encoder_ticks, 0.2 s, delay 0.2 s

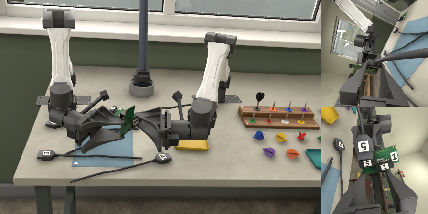R joints 3 22 138 -63 40 93, 463 -122 925, 60 79 -7, 15 -2 99, 54. L joints 26 42 99 -37 17 88, 414 -64 927, -16 -98 -7, -19 10 -98, 36. Camera 1352 -203 1500, -86 18 -49, 16 98 8
2079,2303,3613,1326,2505,3103,54,2339,2528,3172,1628,2237,3054,36

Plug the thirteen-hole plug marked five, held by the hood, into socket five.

2078,2302,3614,1327,2509,3104,44,2338,2528,3167,1629,2237,3054,26
